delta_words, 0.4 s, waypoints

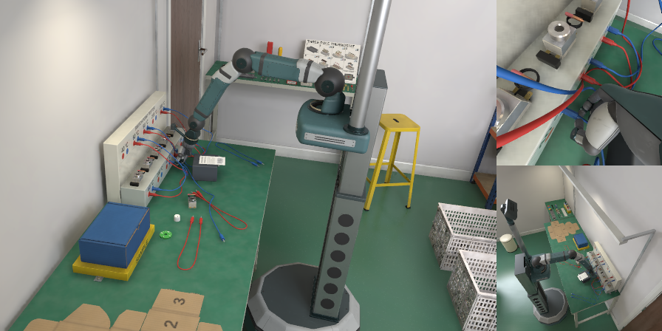R -246 999 1820, -41 76 -51, 11 59 80, 0, tips 16 38 104, 19 51 107, 6 45 63. Base. Camera 1824, 4 47 88, 100 -8 0

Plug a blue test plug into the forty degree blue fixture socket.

R up 3 away 1 tipaway 0t504515492i503484489m500500500 B500500500
